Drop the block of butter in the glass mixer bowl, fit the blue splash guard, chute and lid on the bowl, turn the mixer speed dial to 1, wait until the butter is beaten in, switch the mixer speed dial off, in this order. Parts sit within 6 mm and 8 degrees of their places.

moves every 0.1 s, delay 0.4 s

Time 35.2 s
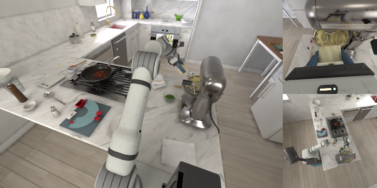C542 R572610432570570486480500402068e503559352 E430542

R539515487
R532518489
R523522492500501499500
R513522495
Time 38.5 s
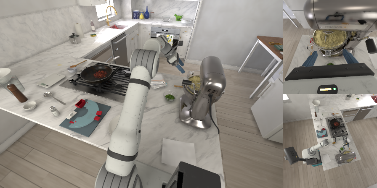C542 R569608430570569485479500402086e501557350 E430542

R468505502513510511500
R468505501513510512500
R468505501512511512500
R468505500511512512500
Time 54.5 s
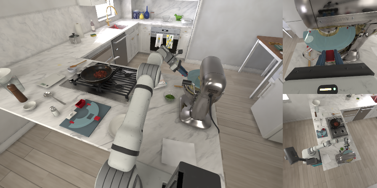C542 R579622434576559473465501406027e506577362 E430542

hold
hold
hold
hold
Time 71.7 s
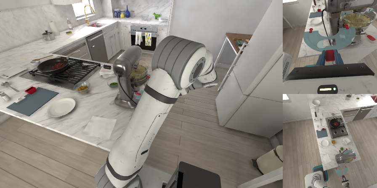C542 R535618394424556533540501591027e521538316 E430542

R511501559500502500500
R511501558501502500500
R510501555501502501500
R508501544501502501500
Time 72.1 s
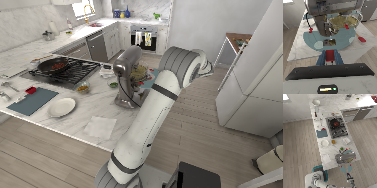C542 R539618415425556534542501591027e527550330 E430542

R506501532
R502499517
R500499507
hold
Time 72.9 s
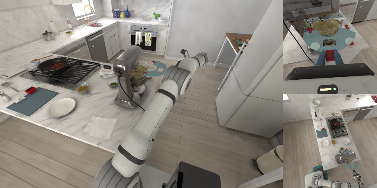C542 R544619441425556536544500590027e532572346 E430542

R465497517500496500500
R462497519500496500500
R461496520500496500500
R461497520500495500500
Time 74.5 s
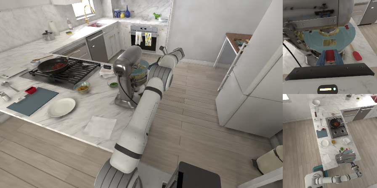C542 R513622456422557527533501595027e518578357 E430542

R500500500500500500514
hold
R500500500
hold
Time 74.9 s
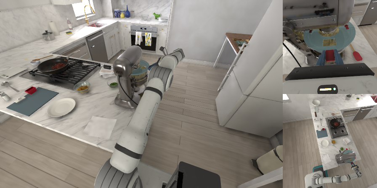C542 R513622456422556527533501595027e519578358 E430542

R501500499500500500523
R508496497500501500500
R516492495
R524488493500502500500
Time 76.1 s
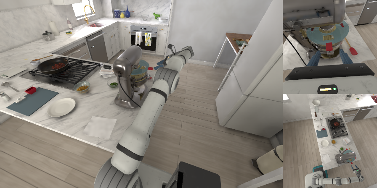C542 R526615452423557529536501593064e525579355 E430542

R495499490500500500533
R489499478
R482497463
R478499452
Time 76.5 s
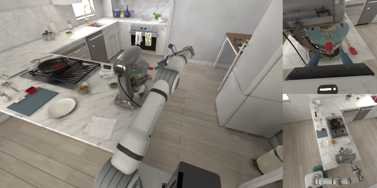C542 R526615452423557529536501593064e525579355 E430542

R476499447
R476500446
R476500446499499499500
R475501447
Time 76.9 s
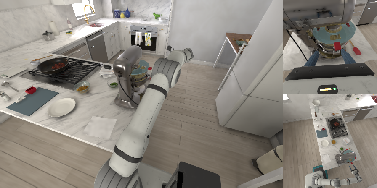C542 R518615436423556530536500593089e519559344 E430542

R474501447
R473502448
R472502449
R471502450
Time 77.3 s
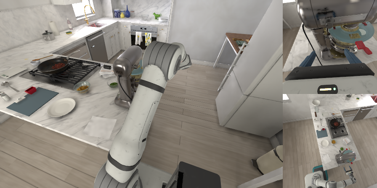C542 R510615417423557530536500593097e511541328 E430542

R468503452
R464504455500498500500
R460504459
R456504465
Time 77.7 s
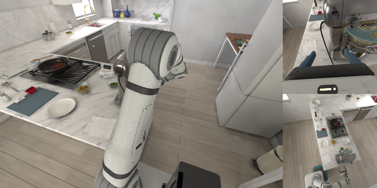C542 R497617393423557530536500593097e503530313 E430542

R451504475499499499500
R447505486
R444505497500499500500
R444504503
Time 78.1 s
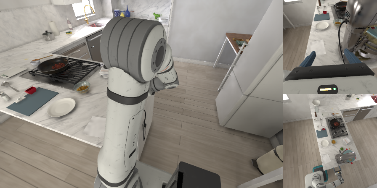C542 R482618378423557529535500594097e493524300 E430542

R444503508501499500500
R444503509
R443503510
R443503510
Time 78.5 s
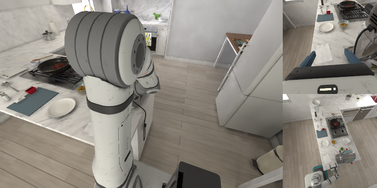C542 R459620375423557528535500594097e485522295 E430542

R443503510500499500500
R443502509
R443502508
R443502506500499501500
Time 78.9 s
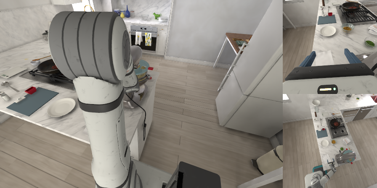C542 R433622379423558528534499594097e480522297 E430542

R444502505
R447503504
R457502504500499500500
R469501504
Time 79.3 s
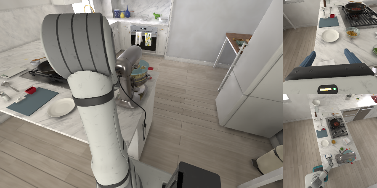C542 R412623381423558527532500595097e473523302 E430542

R484500503
R494499501
hold
R500499501
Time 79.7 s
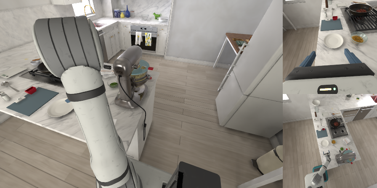C542 R394624382423558525531500595097e466525306 E430542

hold
hold
hold
R500500501
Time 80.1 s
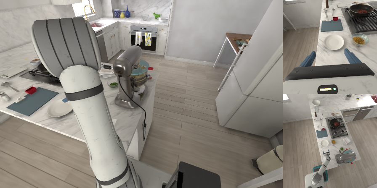C542 R392624383422558525531500595097e465526306 E430542

R500500501
hold
hold
hold
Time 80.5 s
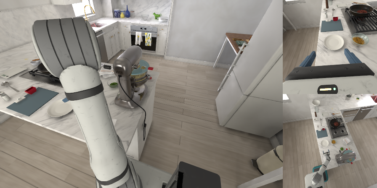C542 R392624383422558526531500595097e465526307 E430542

B504500500
B510500500
B518500501
B525500501
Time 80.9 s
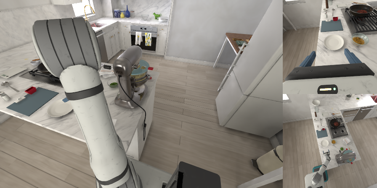C542 R392624383422558526531500595097e465526307 E430542

B532500502
B538500502
B543500503
B547500503
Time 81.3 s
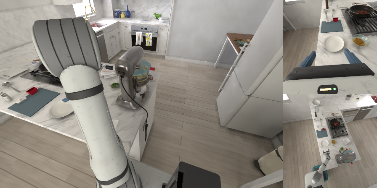C542 R392624383422558526531500595097e465526307 E430542

B550500504
B552501505
B553501506
B552501504
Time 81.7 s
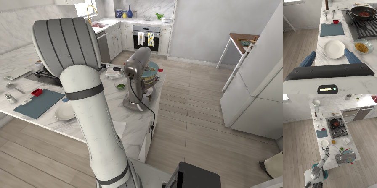C542 R392624383422558525531500595097e465526307 E430542

B550501503
B547501502
B543501501
B538501500
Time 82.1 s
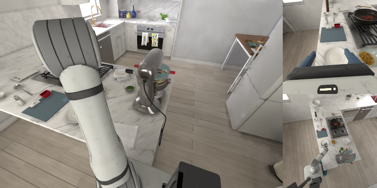C542 R392624383422558525531500595097e466526307 E430542

B531502499
B524502498
B517502497
B509502496
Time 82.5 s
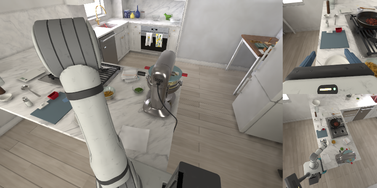C542 R392624383422558525531500595097e467526306 E430542

hold
hold
hold
hold
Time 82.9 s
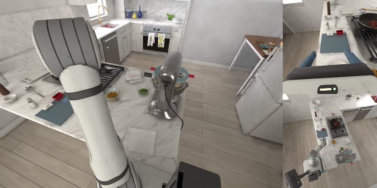C542 R392624383422558525531500595097e466526306 E430542

R489504507 B500500500
R478507515
R465512524
R459514528
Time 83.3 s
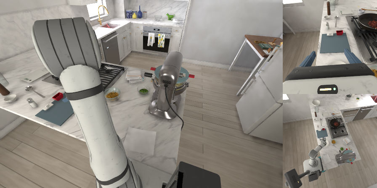C542 R392624383422558525531500595097e465526307 E430542

R457514529500501501500
R456514530
R455515531501501501500
R455515531
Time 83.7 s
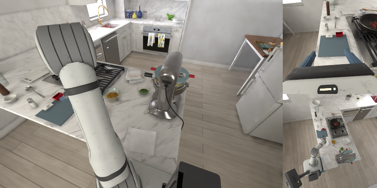C542 R380629391422558525531500595097e457531316 E430542

R455514531
R455514530
R455514531501501501500
R455514531
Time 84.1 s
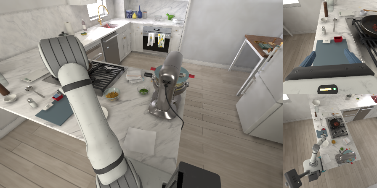C542 R361635404422557526532500595097e445542328 E430542

R456515531
R457517530500501501500
R465526525
R474534518501501501500
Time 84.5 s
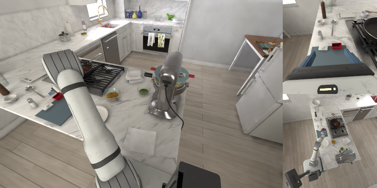C542 R340642418422557527532500595097e434556338 E430542

R486533510
R495525504
R500513501
R501505500
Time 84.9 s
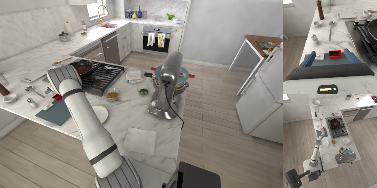C542 R327652426422556527533500594097e424575345 E430542

hold
hold
hold
hold
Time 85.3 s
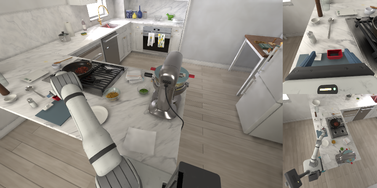C542 R326659427422556528533500594097e422580347 E430542

hold
R500499499
hold
hold
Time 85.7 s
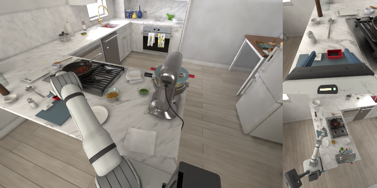C542 R326659427422556528533500594097e422580347 E430542

hold
R497507504
R493515509500501500500
R489524514500502500500
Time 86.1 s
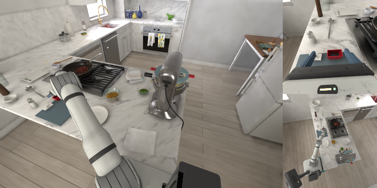C542 R326659427422556528533500594097e422580347 E430542

R487526516500502500500
R488525513
R490521509
R493517505
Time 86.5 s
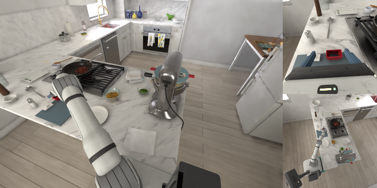C542 R323666431422556529535500594097e420587349 E430542

R494513503
R497507502
R499502501
hold
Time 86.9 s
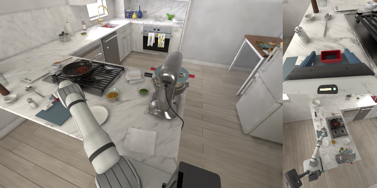C542 R319674435423556529535500594097e417601352 E430542

R500500499500501500460
R500500500500501500460
R500499500500500500460
R500499500500500500460
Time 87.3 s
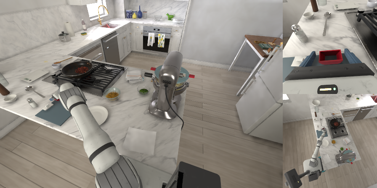C542 R318675435423556529535500594097e417604352 E430542

R500500500500500500460
R500500499500500500460
R501500500500500500460
R500500500500500500490
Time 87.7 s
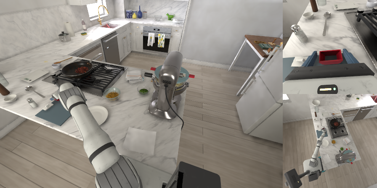C542 R318675435423556530536500593074e417603352 E430542

R500500500500500500490
R500500499500500500490
hold
R500500500
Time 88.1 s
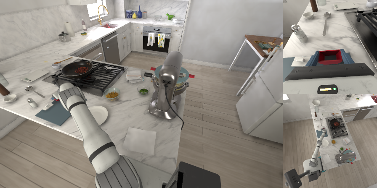C542 R318675435423556530536500593070e417603352 E430542

hold
hold
hold
R504488499
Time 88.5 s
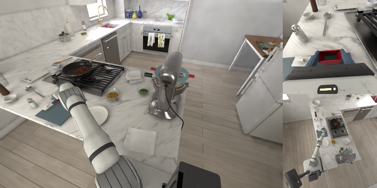C542 R318675435423556530536500593070e417603352 E430542

R509474497
R515460493
R520457488
R527460482
